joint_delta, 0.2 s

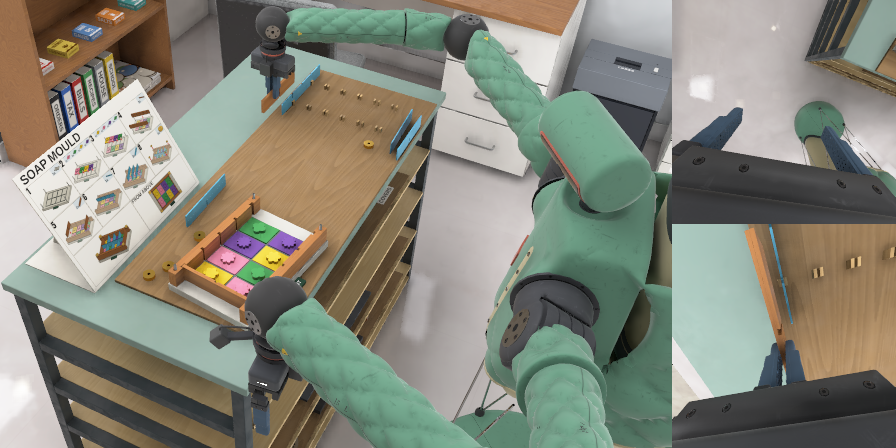R joints 98 55 -97 78 -86 91 -61, 890 -512 89, 0 0 -100, -99 12 0, 7. L joints 24 116 -9 128 119 -88 30, 467 508 264, 0 0 -100, 0 -100 0, 110. Torso joints 516. Base. Camera 202 1159 1289, 20 -70 -68, -95 -32 5

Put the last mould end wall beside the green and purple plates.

R520497511523507528577493 L499500500500500500500500 B500500500
